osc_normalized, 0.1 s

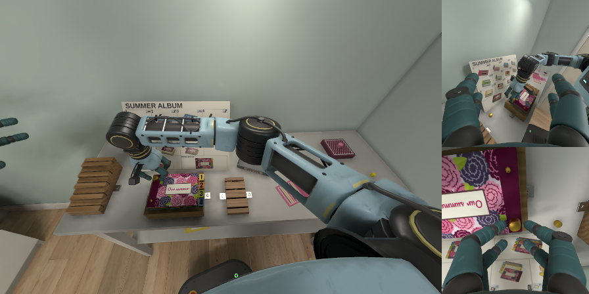R 481 83 90, 9 -3 -100, 38 92 1, 27, tips 18 -22 131, 19 21 131, -19 21 131, -19 -22 131. L 473 303 339, 22 -97 -15, -93 -25 26, 112, tips 19 66 131, 19 -66 131, -19 -66 131, -19 66 131. Base. Head -20 49. Camera 127 -24 566, 62 -23 -75, -34 -94 0

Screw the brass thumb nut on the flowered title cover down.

[-0.003, 0.024, 0.000, -0.002, -0.004, 0.333, 0.53, 0.000, 0.000, 0.000, 0.000, 0.000, 0.000, 0.000, 0.000, 0.000, 0.000, 0.000, 0.000, 0.000, 0.000, 0.000, 0.000, 0.000, 0.000, -1.00, 0.000, 0.000, 0.000, 0.000, 0.000, 0.000, 0.000, 0.000, 0.000, 0.000, 0.000, 0.000, 0.000, 0.000, 0.000, 0.000, 0.000]
